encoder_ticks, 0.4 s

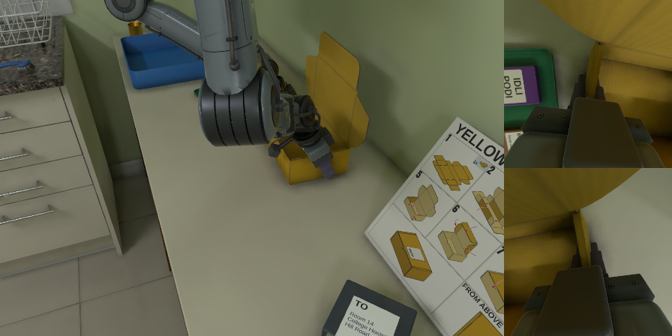R joints -2 23 -60 85 23 -49 45, 330 -113 825, 45 -1 -89, -2 -100 -1, 13. L joints -21 -2 -21 85 21 -37 -1, 335 117 825, 46 -1 -89, -2 -100 0, 13. Torso joints 671. Base. Camera -82 -796 1461, 23 74 -63, 95 -31 -1
2022,2310,1362,3011,2312,1493,2565,13,1809,2024,1807,3012,2283,1629,2037,13,671,0,0,2048

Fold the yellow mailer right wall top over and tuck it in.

2022,2307,1362,3003,2310,1498,2567,36,1812,2024,1808,3003,2280,1635,2040,36,671,0,0,2048
